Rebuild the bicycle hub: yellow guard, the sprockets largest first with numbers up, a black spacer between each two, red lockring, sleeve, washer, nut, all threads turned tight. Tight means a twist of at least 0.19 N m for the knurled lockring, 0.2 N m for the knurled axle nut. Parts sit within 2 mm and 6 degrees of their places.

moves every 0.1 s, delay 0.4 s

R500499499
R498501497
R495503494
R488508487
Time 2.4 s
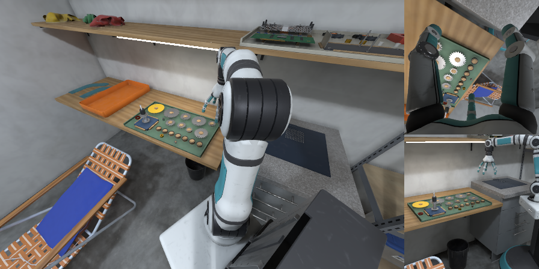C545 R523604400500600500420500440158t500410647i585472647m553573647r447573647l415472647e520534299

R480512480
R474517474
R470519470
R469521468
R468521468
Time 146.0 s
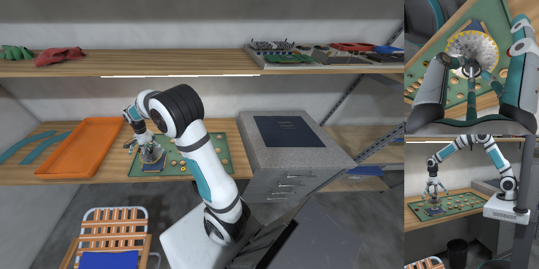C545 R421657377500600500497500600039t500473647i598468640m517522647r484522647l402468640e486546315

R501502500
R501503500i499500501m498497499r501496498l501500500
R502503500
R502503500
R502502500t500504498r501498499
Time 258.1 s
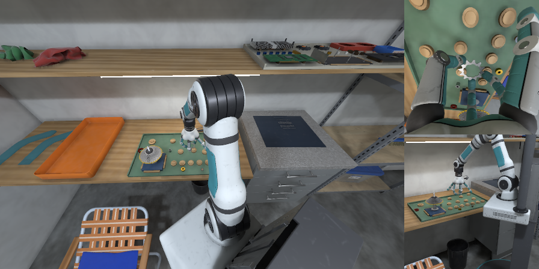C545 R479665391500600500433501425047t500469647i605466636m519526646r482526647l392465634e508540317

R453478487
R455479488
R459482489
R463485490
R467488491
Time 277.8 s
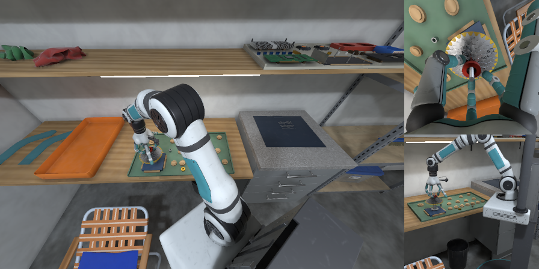C545 R420656376500600500403500477048t500468646i613463629m519526647r481526647l387463629e486545315

R501499500500448500500
R501499499500448500500
R502499499500448500500t500503500m498498500r502498500
R502499500500448500500t500506500m496495500r504495500
R501499500500454501500t500509500m495493500r506492500
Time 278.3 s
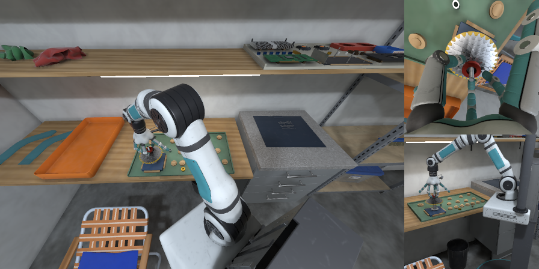C545 R420656376500600500464500407048t500468646i613463629m519526647r481526647l387463629e486545315

R501499500500473501500t500505500m497496500r503496500
Rt500499500m500499500r503496500
Rt500504498i499500501m498496498r502497498
Rt500509496i497501503m496493497r505494497l503501503
R501499500500507500500t500510496i494502505m496493497l507502506
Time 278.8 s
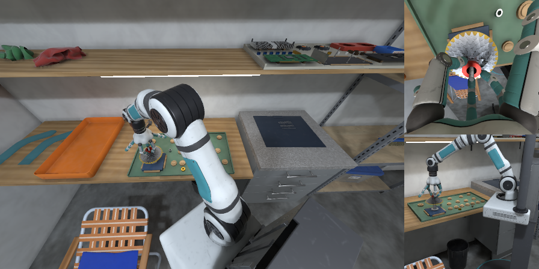C545 R420656376500600500550500414038t500473647i613463629m516522647r484521647l387463629e486545315

R501499500500526500500i493503506r504495497l507502506
R501499500500544500500t500509496i494502505m495493496r505494496l507502506
R502499500500551500500t500510496i494502505m493493496r504492496l506502505
R502499500500553500500t500511495i494502505r504491496l506502505
R502498500500553500500i494502504m492493496
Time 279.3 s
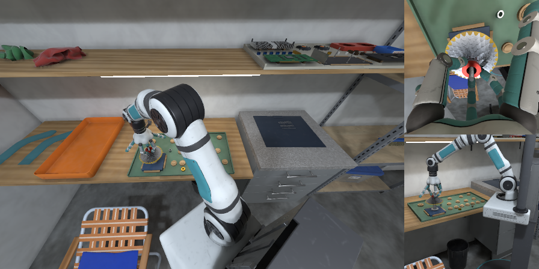C545 R420656376500600500545500411036t500474647i609464633m516521647r485521647l391465633e486545315

R501498500500553500500i497501502r505492496
R501499500500553500500
R501499500500553500500i497501502
R501499500500552500500
R501498500500552500500
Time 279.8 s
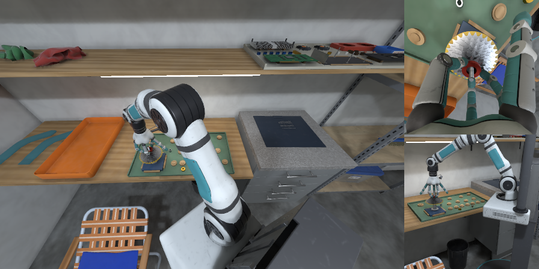C545 R421656376500600500454500411036t500474647i600468640m515521647r485521647l399467639e486545315

R502498500500553500500
R502499500500553500500
R501499500500553500500
R501498500500553500500
R502498500500553500500
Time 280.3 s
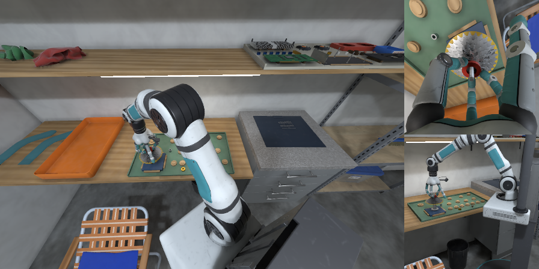C545 R420656376500600500401500489036t500474647i597469642m515521647r485521647l400467640e486545315

R502499500500553500500
R502499500500553500500
R502498499500553500500
R501498499500553500500
R501499500500552500500
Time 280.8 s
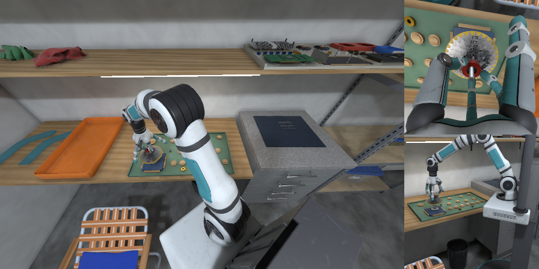C545 R421656376500600500436500577036t500474646i596469642m515521647r485521647l400467640e486545315

R502499500500552501500
R502498500500553501500
R502498499500553500500
R501499499500553500500
R501499500500553500500
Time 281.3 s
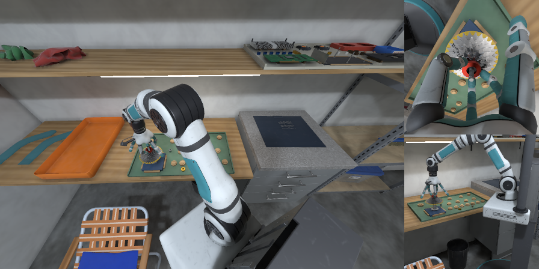C545 R420656376500600500537500593036t500474646i596469642m515521647r485521647l400467640e486545315

R502498500500553500500
R502498499500553500500
R501498499500553500500
R501498500500551500500t500509496m494493496r504492496
R501499500500534500500t500504499m497497499r501497499
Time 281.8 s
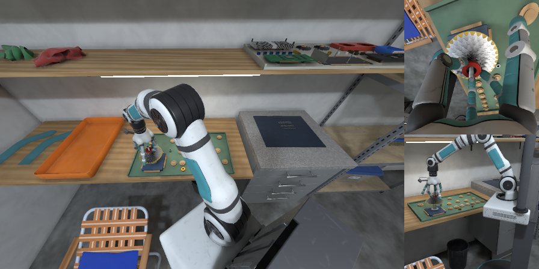C545 R420656376500600500598500520035t500474646i596469642m515521647r485521647l400467640e486545315

Rt500499500m500501500r500501500
hold
R501499499500497500500m500501500r500501500
R502500499500481500500t500499500m500501500r499500500
R502499500500461500500t500498500m501502500r498502500
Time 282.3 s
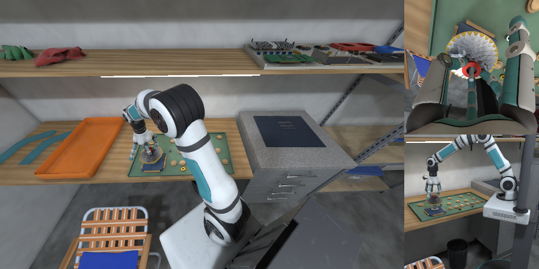C545 R420656376500600500588500453037t500474647i596469642m516522647r485522647l400467640e486545315

R502499500500450500500t500495499i504499497m503504499r497504499l497499498
R501499500500448500500i509497493l493498495
R501499500500448500500t500497500i513496490r498502500
R501499500500448500500i511496491m501501500
R502499500500448501500i508497493l496499497
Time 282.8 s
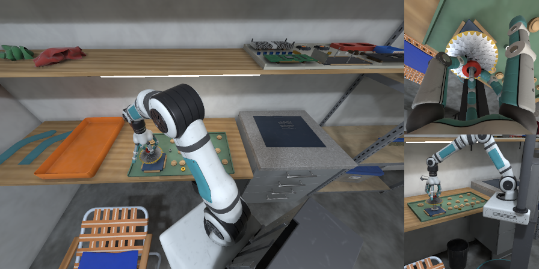C545 R420656376500600500599500489041t500471647i596469642m517524647r484523647l400467640e486545315

R502499500500448501500i505498496l496499497
R501499500500447500500l496499497
R501499499500447500500l496499496
R501499499500448500500l496499496
R502499500500448500500l496498496
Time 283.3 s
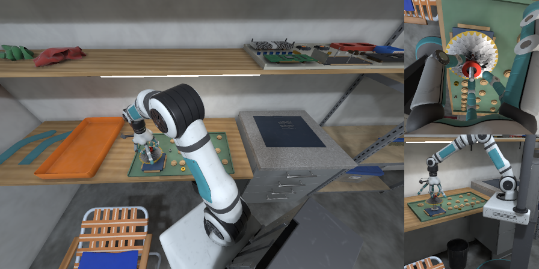C545 R421656376500600500565500576049t500467647i610464631m519527647r481526647l394465635e486545315

R502499500500448500500l497499497
R501499500500448500500
R501499500500448500500
R501499500500447500500
R501499500500447500500
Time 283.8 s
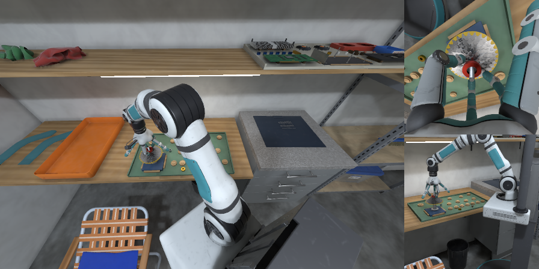C545 R421656376500600500464500593049t500467647i612463629m519527647r481526647l388464630e486545315

R501499500500448500500
R502499500500448500500
R502499499500448500500
R501499499500448500500
R501499500500448500500
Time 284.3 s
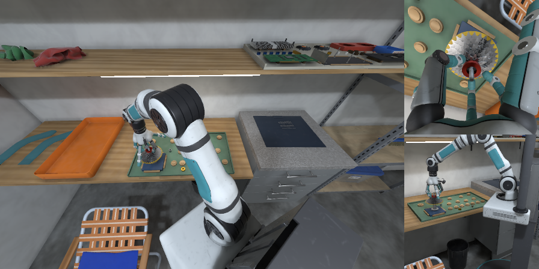C545 R420656376500600500405500532049t500467647i612463629m519527647r481526647l387464629e486545315

R501499500500447500500
R502499500500447501500
R502499500500448501500
R502499500500448500500
R501499500501448500500
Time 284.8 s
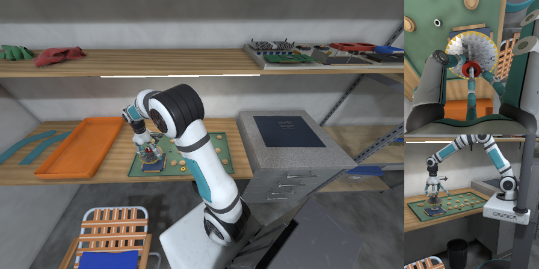C545 R420656376500600500427500432049t500467647i612463629m519527647r481526647l387464629e486545315

R501499499500448500500t500504500m498497500r502497500
R501499499500448500500t500507500m496494500r504494500
R501499500500457500500t500510500m494492500r506492500
R502499500500478501500t500505500m497496500r503495500
R502499500500494501500t500500499m500499500
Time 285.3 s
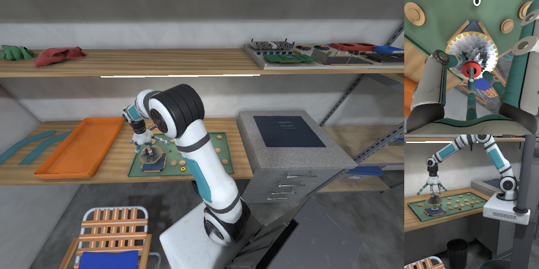C545 R421656376500600500515500401048t500468647i612463629m519526647r481526647l387464629e486545315

Rt500505497m498496497r503496497l501500501
Rt500510496i497501503m496493497r506494496l504501504
R501499500500510500500t500510496i493502506l506502505
R501498500500530500500i493503506m497494497l506502505
R501499500500546500500i493502506m495493496r505493496l506502505
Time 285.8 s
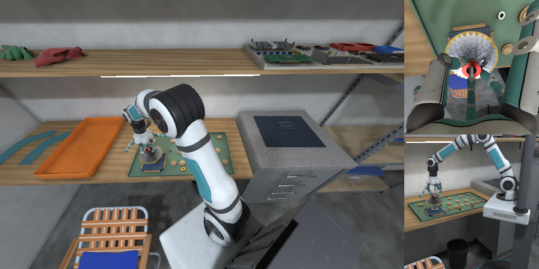C545 R420656376500600500552500415037t500473647i612463630m515522647r484521647l387464629e486545315

R502499500500552500500t500511495i494502505m494493496r505491496l506502505
R502498500500553500500i494502505m493492496l506502504
R502498500500553500500i496502503l506502504
R501499500500553500500r505490495l507502504
R501499499500553500500l507502504
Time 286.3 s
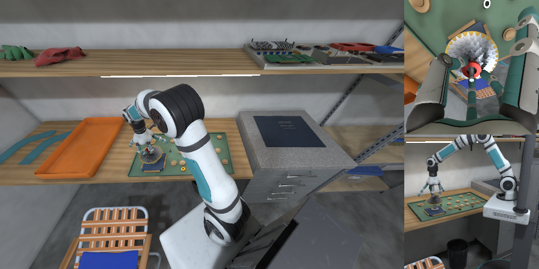C545 R420657376500600500506500400035t500475647i605466636m516521646r486521647l394466635e486545315

R502498499500553500500i498500501l507502504
R502498500500553500500l507502504
R502499500500552500500i497501502l506502503
R501499500500552500500
R501498500500553501500
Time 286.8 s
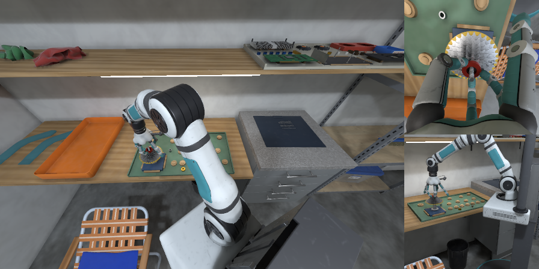C545 R420656376500600500420500440035t500475647i600468640m515521647r485521647l404469642e486545315

R502498500500553501500
R502498500500553500500
R501499499500553500500
R501499499500553500500
R502498500500552500500
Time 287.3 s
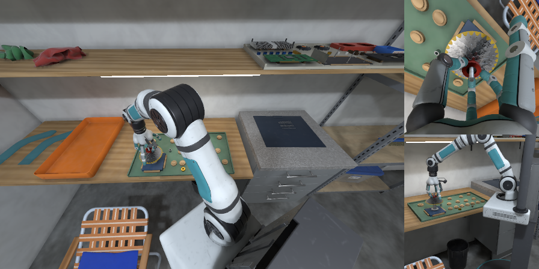C545 R420656376500600500405500533035t500475647i597469642m515521647r485521647l411471645e486545315

R502498500500552500500
R501498499500553501500
R501498499500553501500
R502498500500553500500
R501499500500553500500
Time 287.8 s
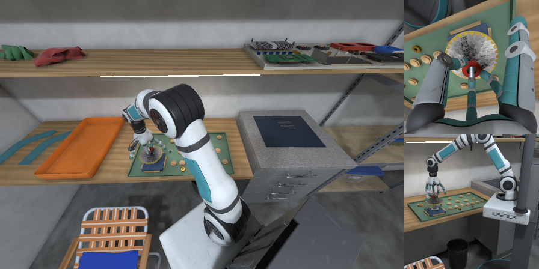C545 R421656376501600500483500599035t500475647i597469642m515521647r485521647l411471645e486545315

R501499500500553500500
R502498500500552500500
R501498500500552500500
R501498500500553500500
R501498499500553500500
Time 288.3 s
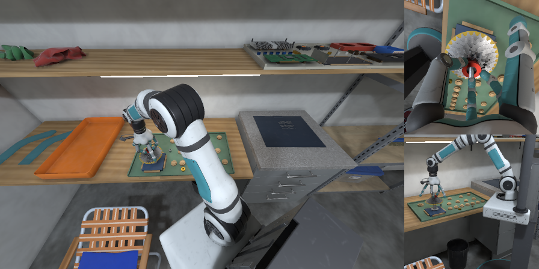C545 R420657376500600500566500575035t500475647i597469642m515521647r485521647l411471645e486545315

R501498499501553500500
R501498500501549500500t500508497m495494497r503493497
R502498500500530500500t500503499m498498499r501497499
Rt500499500m500501500r500501500
Rr500501500
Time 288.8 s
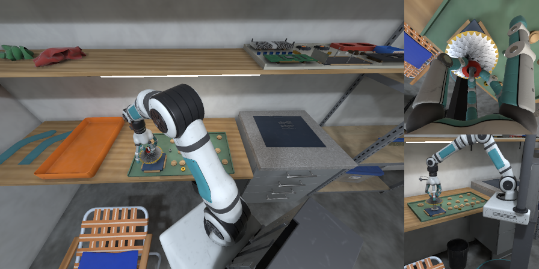C545 R420657376500600500597500478035t500475647i597469642m515521647r485521647l411471645e486545315

R501497500500499500500m501501500r500501500
R501492500t500499500r499501500
R501487499500499501500t500497500m502502500r498502500
R502490499t500495500i505498496m503504500r497504500l492497496
Ri509497494l485495491
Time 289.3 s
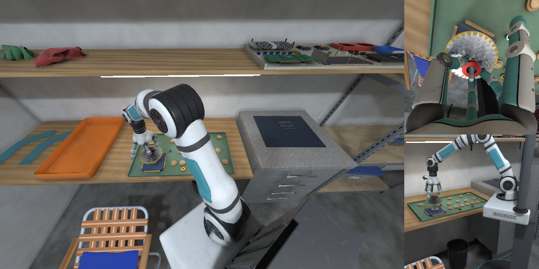C545 R420656376500600500588500453038t500473647i597469642m516522647r485522647l411471645e486545315

Ri509497493l484495490
R501499500i510497492l486496490
Rt500499500r499501500
Rt500491502i502499498m505507502r494507502l498499499
Rt500473505i491503506m516522504r484522504l509503506
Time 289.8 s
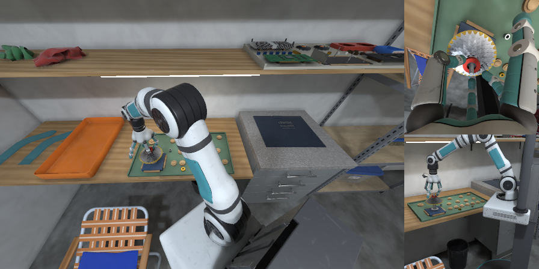C545 R420653376500600500589500454047t500468647i604467637m519526647r482526647l399467638e487544314

Rt500459503i482506512m527537502r473537502l518506512
Rt500454498i479507513m528539498r472539498l521507512
Rt500469496m520528495r480528495
Rt500481496
Rt500492497i496501501
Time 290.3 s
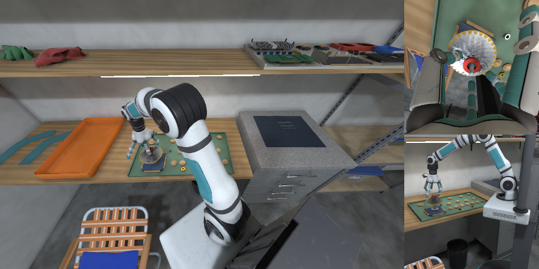C545 R420653376500600500589500454096t500443652i601467638m533545651r468545652l400468639e487544314

Rr498502499
R501499500500496500500t500503500i498500500m499499500r500499500l502501501
R501499500500479500500t500507500i495501500m497496500r503496500l506502500
R502499500500460500500t500510500i492502500m495493500r505493500l509503500
R502499500500451500500t500510500i491503500m494492500r506492500l510503500
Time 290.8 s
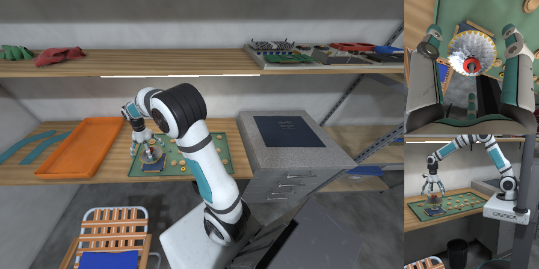C545 R420653376500600500589500454158t500410647i585472647m552572647r448572647l414472646e487544314

R502499500500450500500t500509500i490504500m494492500r506492500l510503500
R501499499500449500500t500507500i490504500m494492500r506491500l510503500
R501499499500449500500t500505500i490504500m494491500r506492500l510503500
R501499500500449500500t500505500i490503500m494491500r506492500l511503500
R501499500500450501500t500506500i490503500m494491500r506491500l511503500
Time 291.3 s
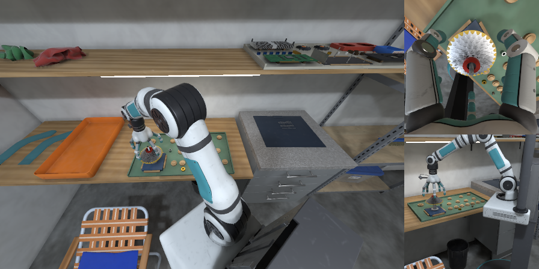C545 R421653376500600500599500511142t500421647i576475647m546564647r453564647l424476647e487544314

R501499500500450501500t500507500i489503500m493491500r506491500l511504500
R502499500500449500500t500508500i489503500m493491500r506491500l511504500
R502499500500449500500t500508500i489503500m493491500r506491500l511504500
R501499500500449500500t500509500i489504500m493491500r507491500l511504500
R501499500500449500500t500509500i489504500m493491500r507491500l511504500
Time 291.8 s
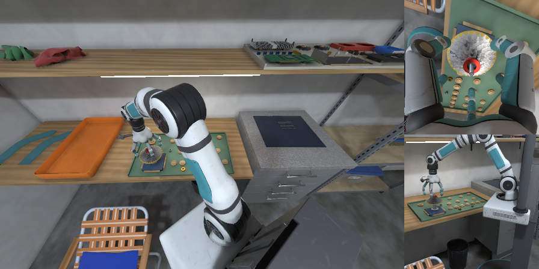C545 R420653376500600500550500587115t500431647i561480647m538551647r462552647l440480647e487544314

R501499500500449500500t500509500i489504500m493490500r507491500l511504500
R502499500500450500500t500509500i489504500m493490500r507490500l511503500
R502499499500450500500t500510500i489504500m493490500r507490500l512503500
R501499499500449500500t500511500i494502500m497495500r504495500l506501500
R501499500500452500500t500511500i494502500m497495500r504495500l505502500
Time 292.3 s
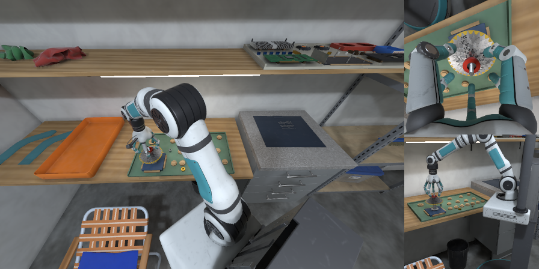C545 R420653376500600500450500586082t500445647i543486647m526537647r473538647l457487647e487545314

R501499500500470500500t500511500
Rt500502499i497501499m498498499r502497499l503501499
Rt500505498i492502497m495493497r505492497l508503497
R502499500500500500500t500502500i499500500m499500500r501499500l501500500
Rt500504500
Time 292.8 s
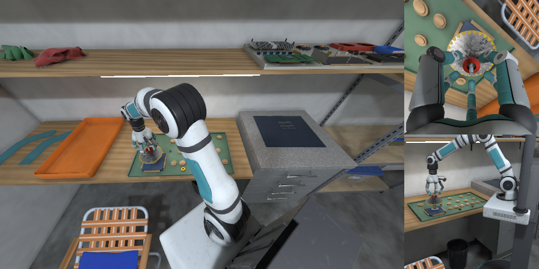C545 R420653376500600500403500524057t500460647i533490647m520528647r479529647l467489647e487545314

Rt500503501i503499501r498503501
Rt500503499i495502498m497496498r503496498l505502498
Rt500501500i501500500m501500500r499501500l499500500
Rm501501500r499501500
hold
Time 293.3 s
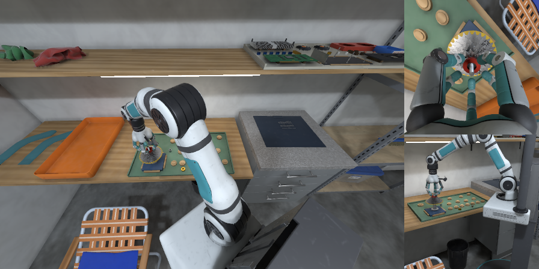C545 R420653376500600500402500521048t500466646i530490647m518525647r482525647l471490646e487545314

hold
hold
R501503500
R501507500
R501508499
R502506499
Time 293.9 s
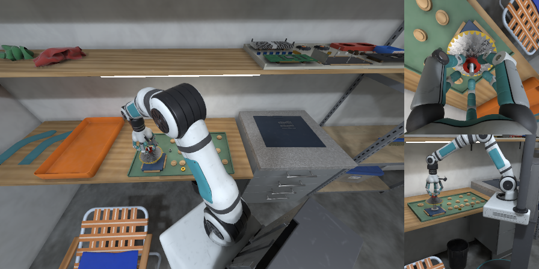C545 R421653376500600500402500521049t500467646i530490646m519526646r481526646l470490646e487545314

hold
hold
Rt500501500i498500500m499499500r501499500l502500500
Rt500504500i495501500m497496500r503496500l505501500
R501499500t500508500i492502500m495493500r505493500l508503500
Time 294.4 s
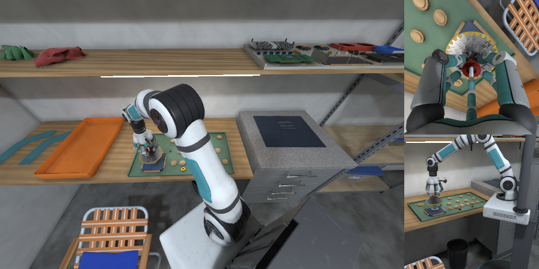C545 R421656376500600500402501521049t500467646i531490647m519526646r481526646l470490647e486545315

Rt500510500i495502500m494492500r506492500l505502500
R501499500t500504500i495502500m497496500r503496500l505502500
Rt500501499i496501498m498497498r502497498l504501498
Rt500506496i489504494m493491494r507491494l511504494
Rt500512493i483506490m489485490r511485490l518506490
Rt500514494i481506490m488484490r512483490l519507490
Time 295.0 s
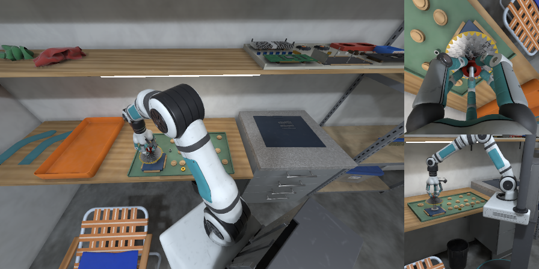C545 R420656376500600500402500521036t500474647i525492647m515521647r484522648l475492647e486545315

Rt500508496i487504494m491488493r509488493l514505493
Rt500503499i490503496m494493496r506493496l509503496
Rt500504498i489504495m493492495r507492495l510504495
Ri488504494m493491494r507491494l512504494
R502502499500504500500t500505497i487504493m492490493r508490493l513505493
R502502499500522500500t500506497i485505493m491489493r509489493l514505493
R502502499500541500500t500507497i484505492m490488492r509488492l515505492
R502502499500550500500i484505491m490487491
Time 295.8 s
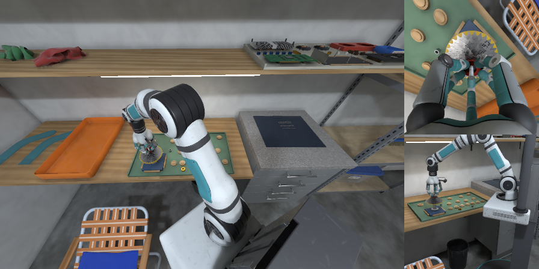C545 R420656376500600500402500521027t500480644i521493645m513517645r487517645l479493645e486545315

R502502499500552500500
R502502499500553500500t500507496l516505491
R502502499500554500500
R502502499500553500500
R502502499500553500500
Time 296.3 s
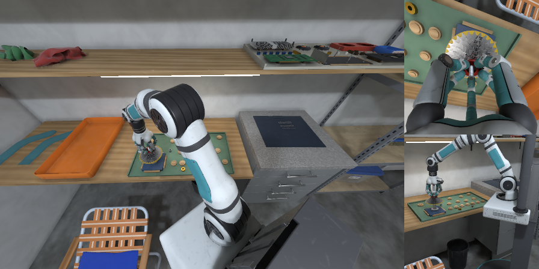C545 R420656376500600500430500572027t500480644i521493645m513517645r487517645l479493645e486545315

R502502499500552500500
R501502499500549500500
R501502499500545500500
R501502499500540500500
R501502499500528500500r507486492
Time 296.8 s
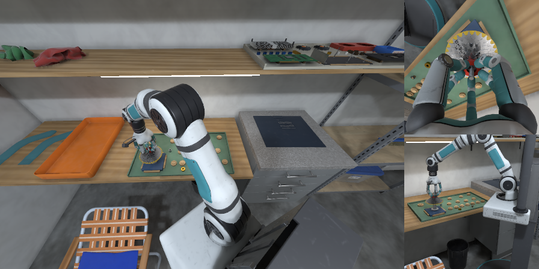C545 R420656377500600500511500599027t500480644i521493645m513517645r487518645l479493645e486545315

hold
hold
Ri485509492m488489492r506485492l518501492
R501501499500494501500t500505498i489510494m488493494r505488494l515501493
R501501499500488501500t500496501i499506498m494502498r498497498l504498498
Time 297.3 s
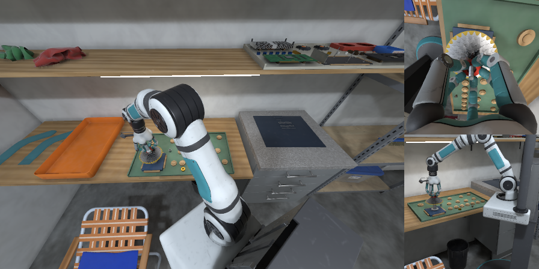C545 R420656377500600500574500567027t500480643i519487645m518514645r491520645l477499645e486545315

R502501499500491500500t500488503i510500501m503509501r492506501l493494501
R502500499t500486503i513499502m505512502r490508502l490493502
R502496499t500488502i515499502m506514502r490509502l488492502
R501492500t500495500i509500501m503509501r494505501l493495501
Rt500498500i503500500m501503500r498502500l498498500
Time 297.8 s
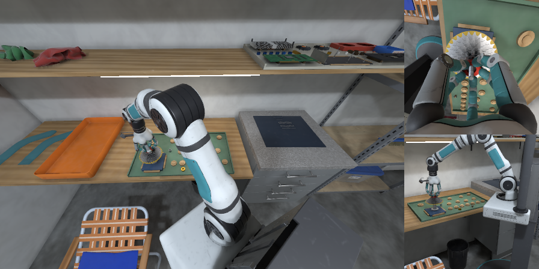C545 R420656376500600500568500573028t500479644i520490645m516516645r489520644l477497645e486545315

hold
R502499499i499500500
Rm499499500
Ri500500501r500500501
Rt500492503i512496504m504506503r496506503l489496503
